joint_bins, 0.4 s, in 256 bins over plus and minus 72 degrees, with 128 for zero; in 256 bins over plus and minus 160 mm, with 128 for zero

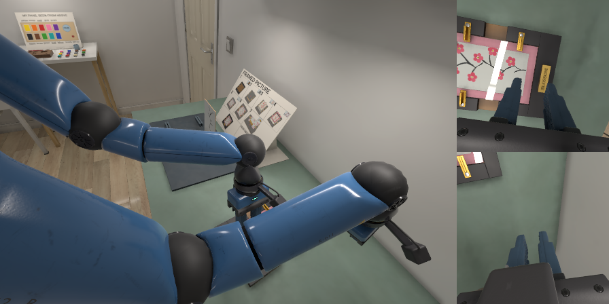R joints 22 25 84 0 -84 -104, 627 -443 182, 39 -17 -91, 90 -11 41, 19. L joints -44 39 50 13 -83 122, 476 -234 113, -8 -24 -97, -98 19 3, 34. Torso joints 827. Base. Camera 215 -399 624, 54 54 -65, 74 -67 5

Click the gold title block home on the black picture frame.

128 128 127 128 128 128 52 128 113 160 127 115 133 91 128 128 128 128
